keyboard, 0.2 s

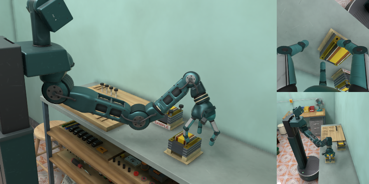R 279 554 945, 0 100 0, -74 0 68, 90, tips 0 -53 152, 46 27 152, -46 27 152. Base. Camera 665, 2 36 93, 100 -5 0

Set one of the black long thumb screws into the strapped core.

> r7
